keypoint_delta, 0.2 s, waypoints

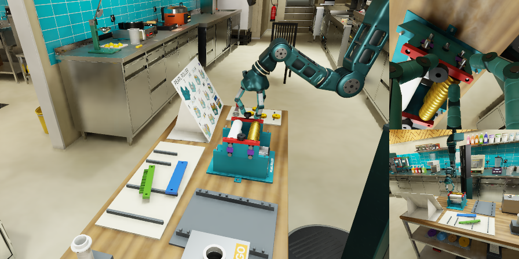R 207 433 953, 0 100 0, 96 0 -28, 48, tips 0 -32 153, 28 16 153, -28 16 152. Base. Camera 603, -1 47 88, 100 3 0

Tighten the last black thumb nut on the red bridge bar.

R515500498505500500496500502i500500500m500500500 B500500500
